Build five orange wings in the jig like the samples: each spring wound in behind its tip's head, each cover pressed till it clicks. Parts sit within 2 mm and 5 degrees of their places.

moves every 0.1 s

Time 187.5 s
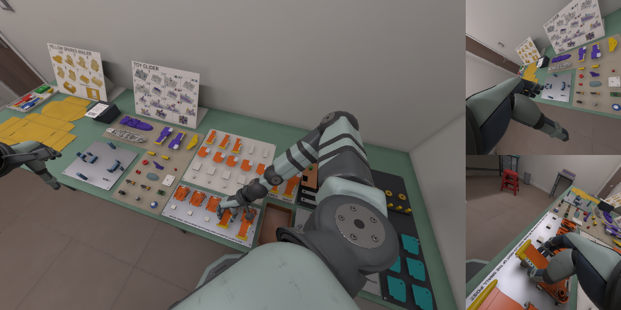C554 R493677298488590457406504534032t513516604i520561605m505560605r491536547e570584331 L393589304500600500552500415081t513510603i518411604m503411605r489410602e408514218 E469554

R501505496511503507500
R500505496513502500500
R499506495513500496500e494510500
R499507495513500495500e493512500
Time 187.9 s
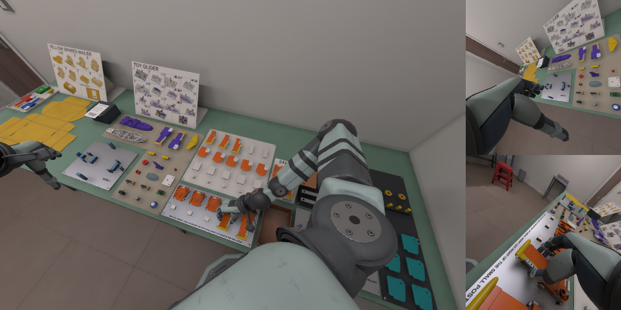C554 R493679297487596474407497536032t513516604i520560605m505561605r491536547e571589330 L393589304500600500552500415081t513510603i518411604m503411605r489410602e408514218 E469554

R499507496513500496500t500521495i499489497
R499506496511500496500
R500503497507500498500
R500501497
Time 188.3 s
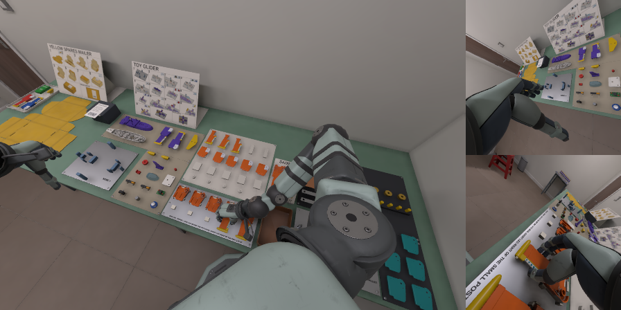C554 R492681297491599487407496535032t512516604i520560605m505560605r491536547e568594330 L393589304500600500552500415081t513510603i518411604m503411605r489410602e408514218 E469554

R500500498501500500500
hold
hold
hold
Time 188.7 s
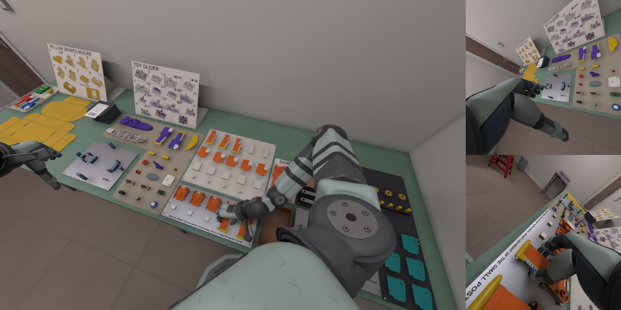C554 R492681297491599487407496535032t512516604i520560605m505560605r491536547e568594330 L393589304500600500552500415081t513510603i518411604m503411605r489410602e408514218 E469554

hold
R500500499
Rt502522495
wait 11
Rt502515497i499493498m500494498
Rt500503500i500498500m500498500
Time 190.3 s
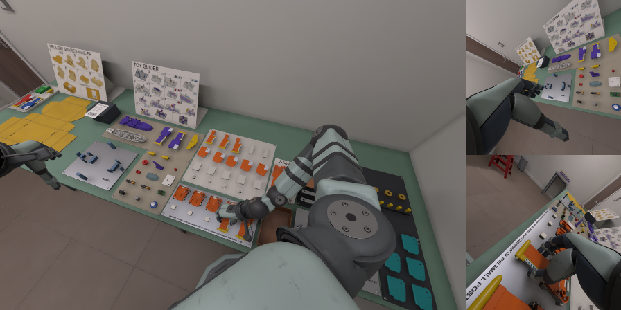C554 R492681297491599487407496535032t512515605i520560605m505560605r491536547e568594330 L393589304500600500552500415081t513510603i518411604m503411605r489410602e408514218 E469554

Rt500499500i500501500m500501500
hold
Rt500500499i500501500m500501500
Rt500499500i500501500m500501500
Rt500497500i500504500m500504500
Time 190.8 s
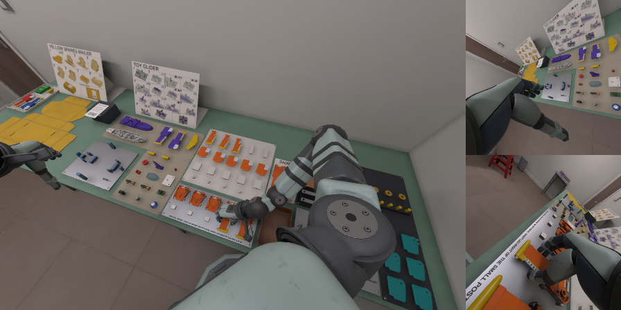C554 R492681296491599487407496535036t512513604i520562605m505562605r491536547e568594330 L393589304500600500552500415081t513510603i518411604m503411605r489410602e408514218 E469554

Rt500494500i500507500m500508500r500499503
Rt500494500i500509500m500508500r500498505
Rt501496500m500506500r500498507
hold
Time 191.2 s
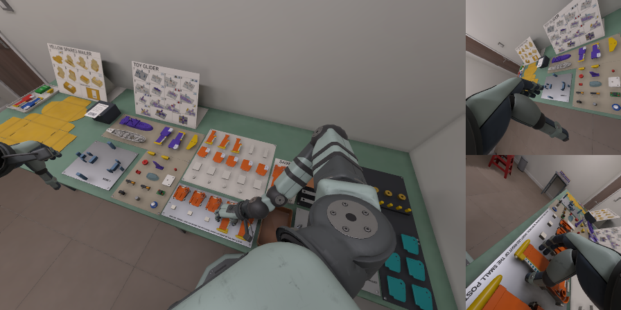C554 R492682296491599487407496535050t512507605i520570605m505570605r491534551e568594330 L393589304500600500552500415081t513510603i518411604m503411605r489410602e408514218 E469554

Rr500500504
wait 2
R500499499
hold
R500497499
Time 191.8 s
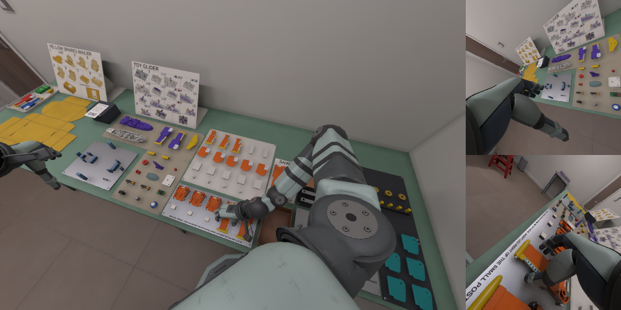C554 R492681296491599487407496535052t513507605i520571605m505571605r491534555e568594330 L393589304500600500552500415081t513510603i518411604m503411605r489410602e408514218 E469554

R501492499
R501487502
R502483510
R503483521501499500500
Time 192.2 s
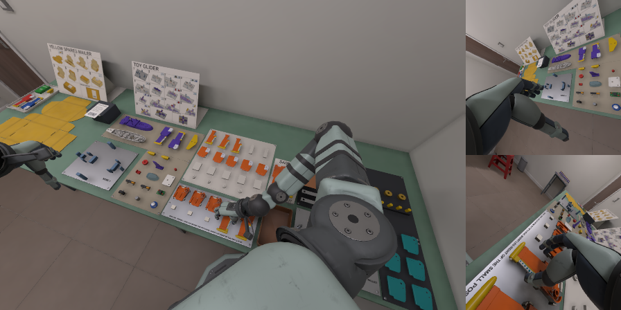C554 R493677298491599487407496535052t513507605i520571605m505571605r491534555e570590330 L393589304500600500552500415081t513510603i518411604m503411605r489410602e408514218 E469554

R505489535502499499500
R506496545503499499500
R507499551503499499500
R507499553503499499500e507487498
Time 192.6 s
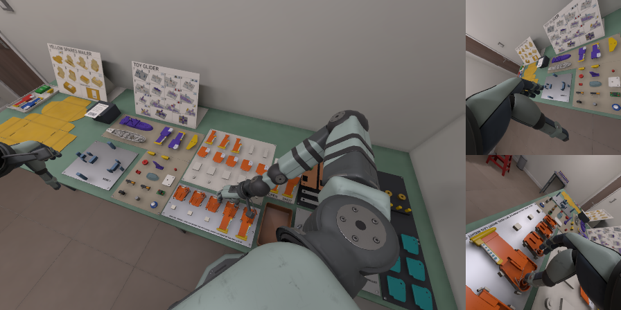C554 R495674316492599491406496534052t513507605i520571605m505571605r491534555e574581330 L393589304500600500552500415081t513510603i518411604m503411605r489410602e408514218 E469554

R507499554503499499500
R507499552503499499500
R507499553504499499500
R507499553504499498500
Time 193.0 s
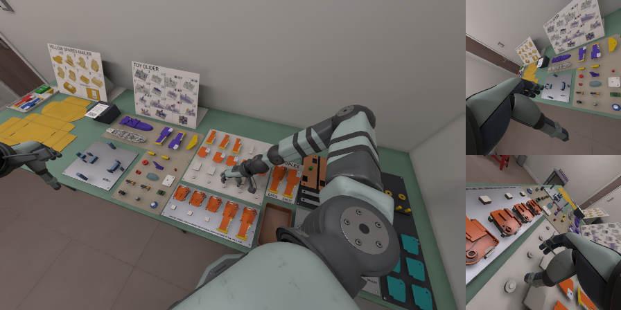C554 R498675339494600495405496532052t513507605i520571605m505571605r491534555e575577330 L393589304500600500552500415081t513510603i518411604m503411605r489410602e408514218 E469554

R507499553504499499500
R507499552503499499500
R507499552503499499500
R507498552504499499500e484505506
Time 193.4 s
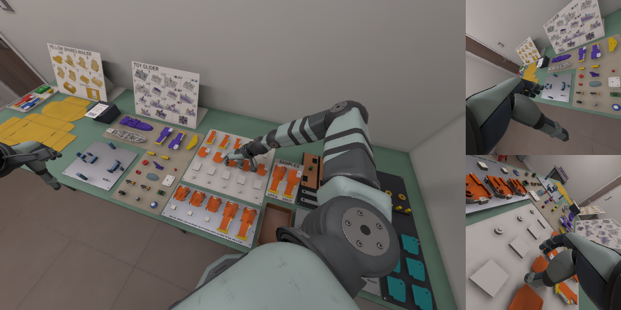C554 R501675361496600499405496530052t513507605i520571605m505571605r491534555e570576332 L393589304500600500552500415081t513510603i518411604m503411605r489410602e408514218 E469554

R507499552504499499500e482509506
R508500552503499499500
R507502549503499499500
R506504543503499499500
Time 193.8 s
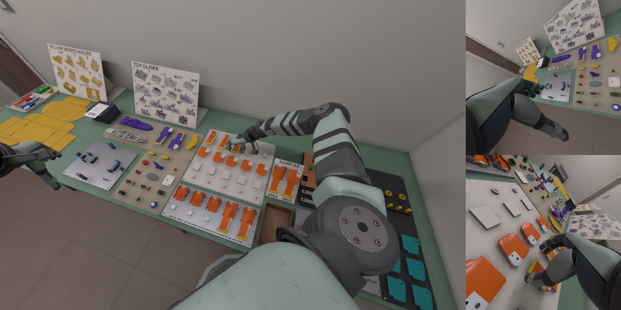C554 R504675383497600503404496528052t513507605i520571605m505571605r491534555e561580334 L393589304500600500552500415081t513510603i518411604m503411605r489410602e408514217 E469554

R504508532503500499500
R503510521502500499500
R502508511
R501504505
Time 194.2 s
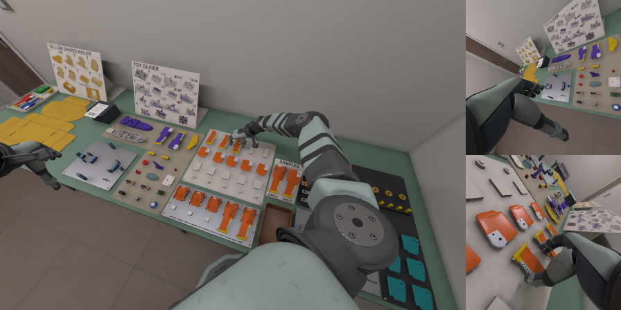C554 R505679393498600505404496527052t513507605i520571605m505571605r491534555e553587335 L393589304500600500552500415081t513510603i518411604m503411605r489410602e408514217 E469554

R501500501501500500500
hold
hold
hold
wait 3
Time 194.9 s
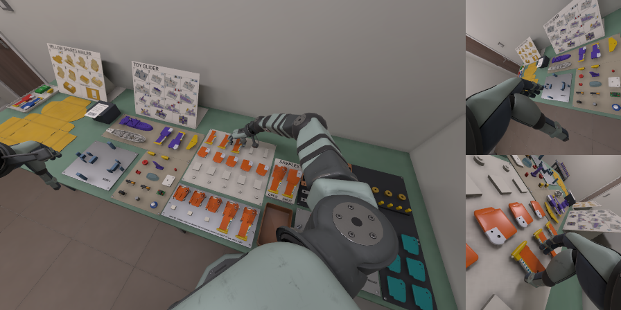C554 R505679394498600506404496527052t513507605i520571605m505571605r491534555e553588335 L393589304500600500552500415081t513510603i518411604m503411605r489410602e408514217 E469554

hold
R500498498
hold
hold
R499506499t500501500i500499500m500499500
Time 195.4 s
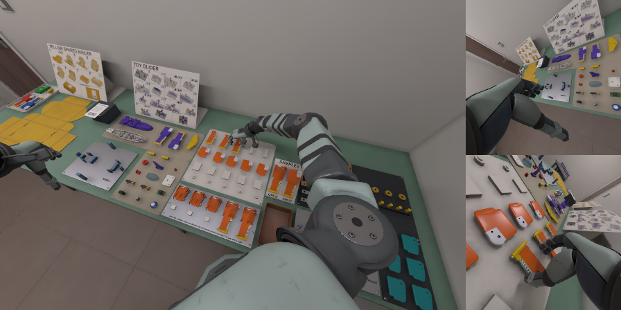C554 R505679394498600506404496527052t513507605i520571605m505571605r491534555e553588335 L393589304500600500552500415081t513510603i518411604m503411605r489410602e408514217 E469554

R499512499500500499500t500504500i500496500m500496500
R499512498t500505500i500495500m500495500
R499507498t500505500i500495500m500495500
R500503498t500505500i500495500m500495500
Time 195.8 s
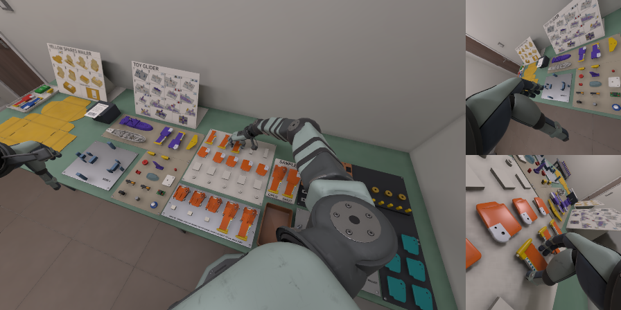C554 R505684394499600506404497527042t513511605i520566605m505566605r491534555e550592334 L393589304500600500552500415081t513510603i518411604m503411605r489410602e408514217 E469554

R501501498t500504500i500495500m500495500
Rt500504500i500495500m500495500
Rt500504500i500495500m500495500
R500499499t500499500i500495500m500495500
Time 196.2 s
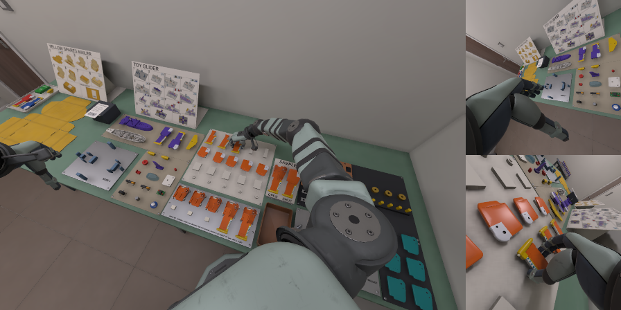C554 R505684394499600506404497527035t513514605i520561605m505561605r491534555e550593334 L393589304500600500552500415081t513510603i518411604m503411605r489410602e408514217 E469554

Rt500504499i500498499m500499499
Rt501514498i499496499m500496499r500500498
Rt502523495i499493498m500493497
Rt502523495i499491498m500491497r500500497
R500498498i499489498m500489497
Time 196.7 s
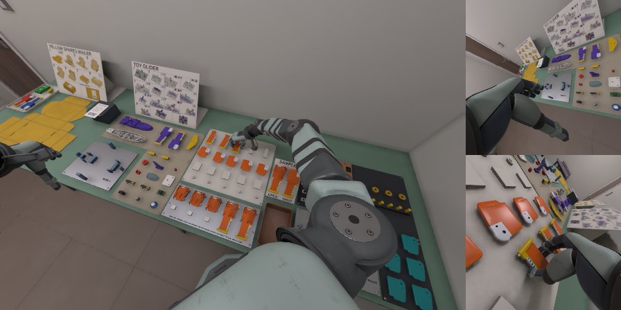C554 R505684394499600506404497527032t513516604i520561605m505561605r491534553e550593334 L393589304500600500552500415081t513510603i518411604m503411605r489410602e408514217 E469554

R500495498r500500498
R500489498r500500498
R500480499t501522494r500500498
R499473497
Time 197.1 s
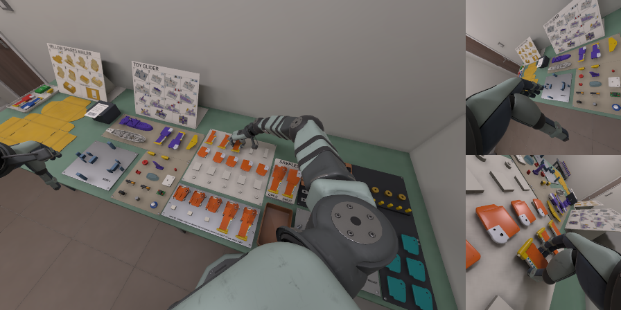C554 R505680394499600506404497527032t513516605i520560605m505561605r491534551e552589334 L393589304500600500552500415081t513510603i518411604m503411605r489410602e408514217 E469554

R496469488498500499500r500501498
R493471477496499497500
R488481464494499494500
R485493454492499492500m499489496r500501498e501479500
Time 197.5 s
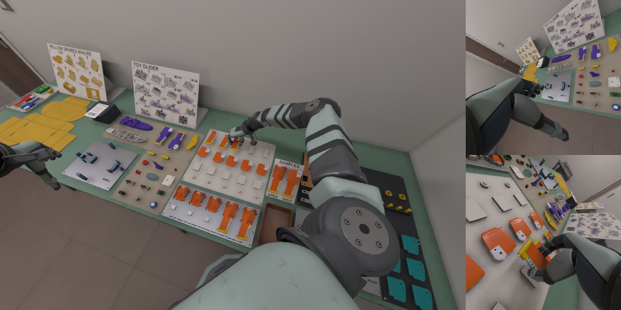C554 R502670386503600501404502527032t513516604i520561605m505561605r491535549e557575335 L393589304500600500552500415081t513510603i518411604m503411605r489410602e408514217 E469554

R483498449491498491500e496484501
R482499450491498491500e492488502
R482500450491498491500
R483500450491499491500
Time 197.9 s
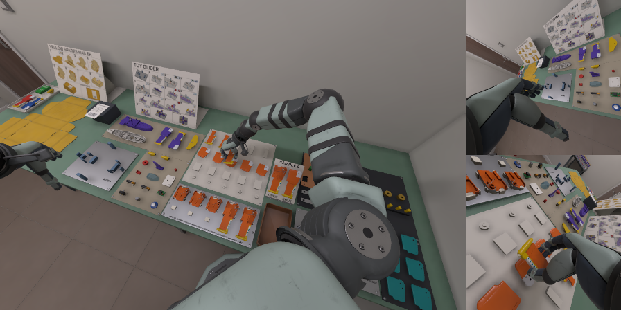C554 R496671365516598489404518523032t513516604i520561605m505561605r491536547e555570336 L393590304500600500552500415081t513510603i518411604m503411605r489410602e408514218 E469554

R483500449492499491500
R483499450492499491500
R483500450491498492500
R483500450491498492500
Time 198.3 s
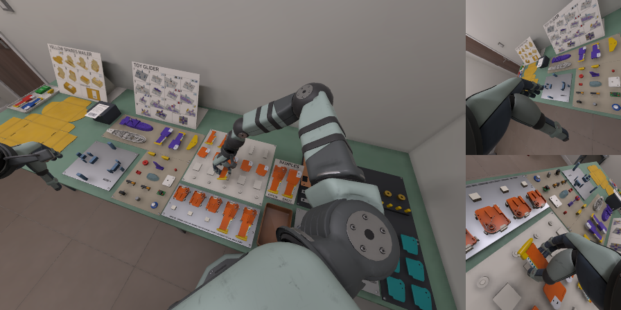C554 R489670344528593478407532518032t513516604i520561605m505561605r491536547e547567337 L393590304500600500552500415081t513510603i518411604m503411605r489410602e408514218 E469554

R483501449491498491500
R483500450491499491500
R483500450491499491500e469505498
R484500451491499492500e469508496
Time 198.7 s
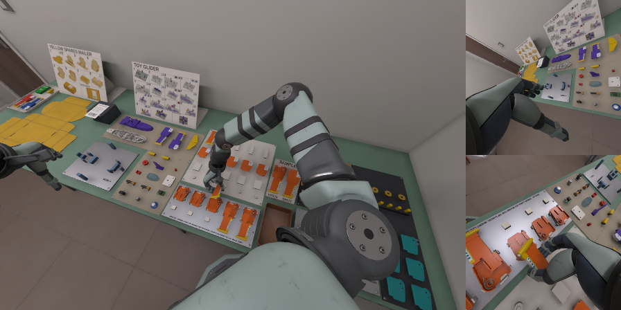C554 R482670323540585467412546512032t513516604i520561605m505561605r491536547e534567336 L393590304500600500552500415081t513510603i518411604m503411605r489410602e408514218 E469554

R485501452492498492500e468508495
R486501457493498493500e470509494
R488501465494499494500
R492502474495500496500
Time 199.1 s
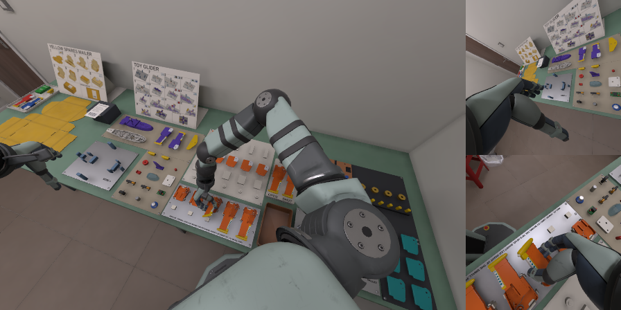C554 R477670305550577460417556504032t513516604i520561605m505561605r491536547e523570334 L393590304500600500552500415081t513510603i518411604m503411605r489410602e408514218 E469554

R496502485497500498500
R499501492
R500500497500500499500
hold
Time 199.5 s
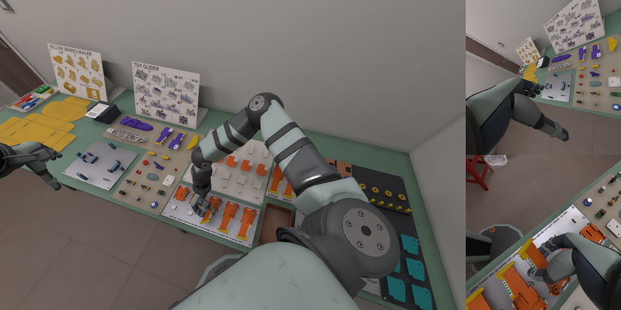C554 R475671301551574457419558503032t513516604i520561605m505561605r491536547e520571334 L393590304500600500552500415081t513510603i518411604m503411605r489410602e408514218 E469554

R501500499500500500500
hold
hold
R501499500
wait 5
R501500500
hold
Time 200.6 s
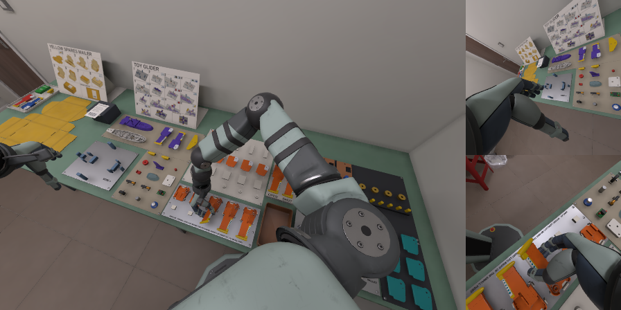C554 R475671301552574457419558503032t513516604i520561605m505561605r491536547e520571334 L393590304500600500552500415081t513510603i518411604m503411605r489410602e408514218 E469554

hold
hold
R502504499499501500500
R503508500498502499500
R502509500
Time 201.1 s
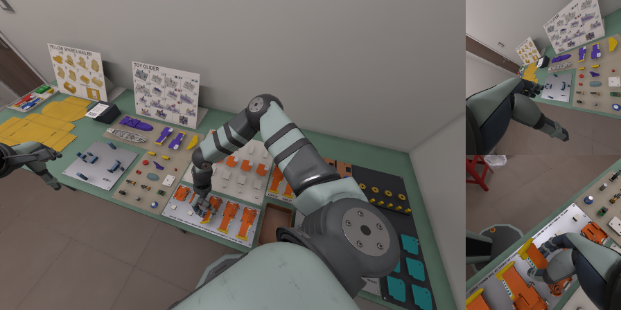C554 R476673301552573456419559503032t513516604i520561605m505561605r491536547e520573334 L393590304500600500552500415081t513510603i518411604m503411605r489410602e408514218 E469554

R501506499499501500500
R501503499
hold
R502500502501501502500
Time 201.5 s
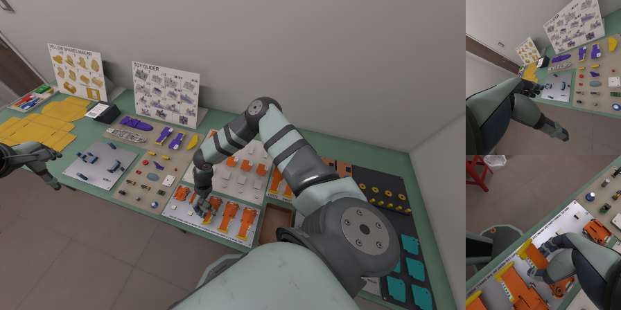C554 R476675301551573455419559503032t513516604i520561605m505561605r491536547e520575333 L393590304500600500552500415081t513510603i518411604m503411605r489410602e408514218 E469554

R503500504501502505500
R504500505502503509500
R505500504504505512500
R504500502504506512500
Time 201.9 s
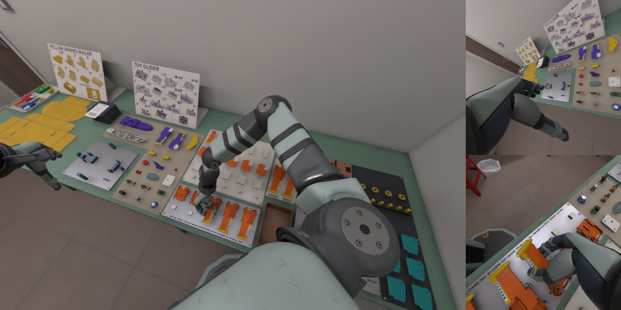C554 R477675303541580455413549509032t513516604i520561605m505560605r491536547e528575336 L393590304500600500552500415081t513510603i518411604m503411605r489410602e408514218 E469554

R503500501503505511500
R503500500503504510500
R502501500503505510500
R502501500503505512500
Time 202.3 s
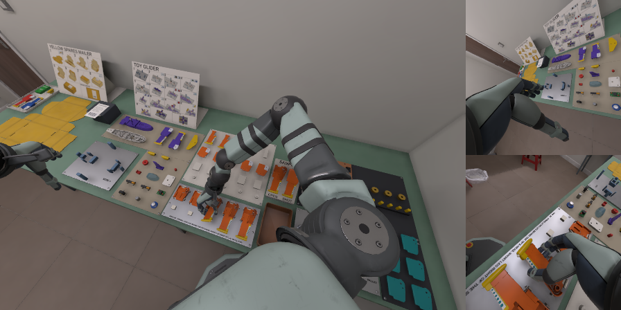C554 R477676304525587457408535517032t513516604i520561605m505561605r491536547e537576337 L393590304500600500552500415081t513510603i518411604m503411605r489410602e408514218 E469554

R502501501504506514500
R501501501504507514500
R500502501504506513500
R500501501503504508500
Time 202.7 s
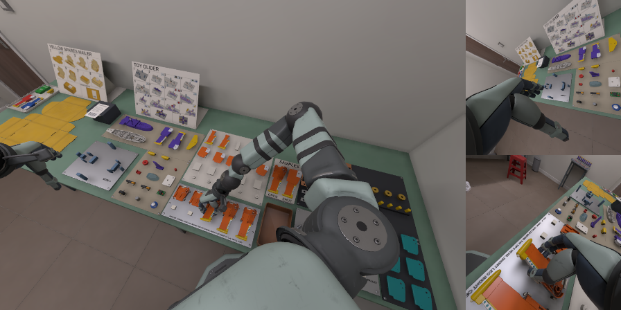C554 R476676304504592460405516527032t513516604i520561605m505560605r491536547e548581337 L393589304500600500552500415081t513510603i518411604m503411605r489410602e408514218 E469554

hold
R500500500500500501500
Rt500521494i499489497
hold
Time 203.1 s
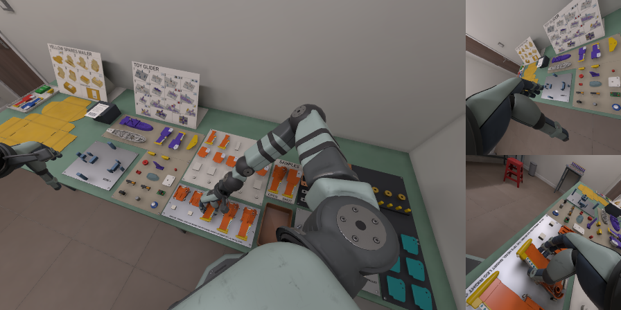C554 R476677305501592461405513528032t513516604i520561605m505560605r491536547e550582336 L393590304500600500552500415081t513510603i518411604m503411605r489410602e408514218 E469554

hold
hold
hold
hold
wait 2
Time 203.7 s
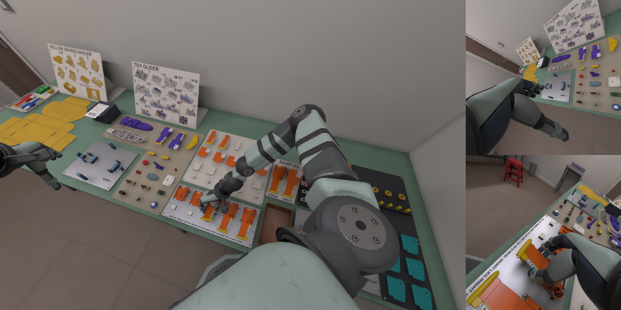C554 R476677305501592461405513528032t512516604i520560605m505560605r491536547e550582336 L393590304500600500552500415081t513510603i518411604m503411605r489410602e408514218 E469554

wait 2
R497500499499501501500
R495500499500503504500
R497502498503504509500t502522495i499490498
R501503496507505511500e519520494
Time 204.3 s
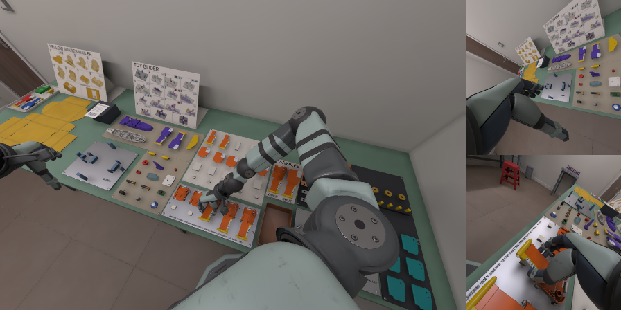C554 R474677304494592462405507531032t513515604i520560605m505560605r491536547e552585336 L393590304500600500552500415081t513510603i518411604m503411605r489410602e408514218 E469554

R502505496511503507500
R501505495512501500500
R499506495513500496500
R498507496513500495500
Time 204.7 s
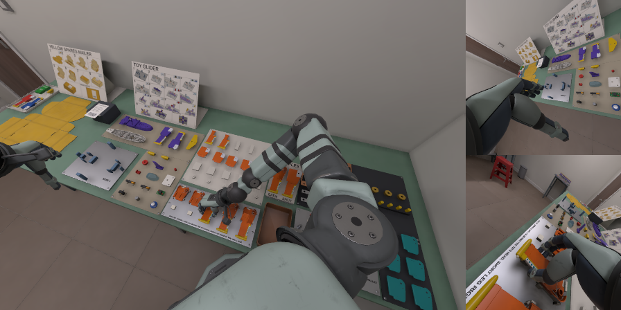C554 R474679304490597478406498534032t513515604i520560605m505560605r491536547e552589335 L393589304500600500552500415081t513510603i518411604m503411605r489410602e408514218 E469554

R499507496513500496500
R500506496512500496500
R500503496
R500501497503500499500
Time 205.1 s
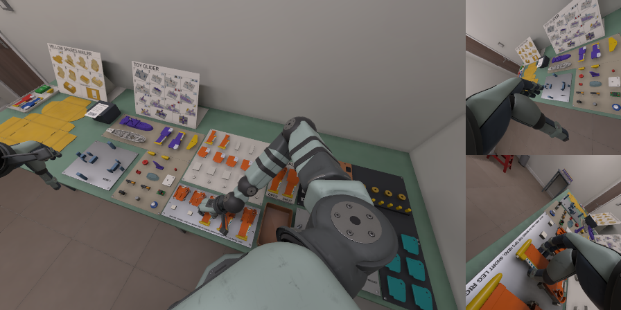C554 R474682303495600493406498534032t513515604i520560605m505560605r491536547e547592335 L393589304500600500552500415081t513510603i518411604m503411605r489410602e408514218 E469554

hold
hold
hold
hold
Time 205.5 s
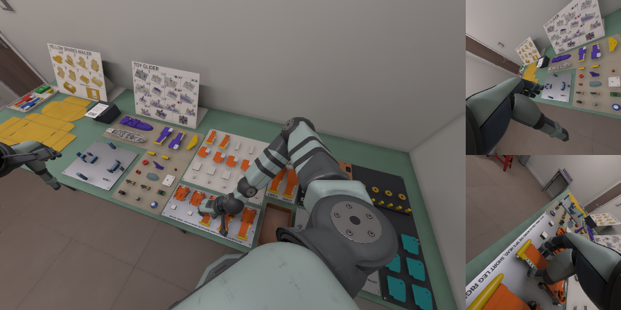C554 R474682302495600494406498534032t513515604i520560605m505560605r491536547e546592335 L393589304500600500552500415081t513510603i518411604m503411605r489410602e408514218 E469554

hold
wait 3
Rt501517496i499492498m500493498
Rt500506499i500497499m500497499
Rt500499500i500501500m500501500
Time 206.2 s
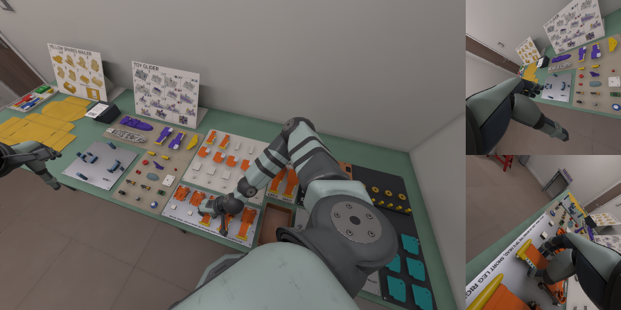C554 R474682302495600494406498534033t513515604i520560605m505560605r491536547e546592335 L393589304500600500552500415081t513510603i518411604m503411605r489410602e408514218 E469554

hold
Ri500501500m500501500
Rt500499500i500501500m500501500
Rt500498500i500503500m500503500
Rt500494500i500507500m500507500r500499502
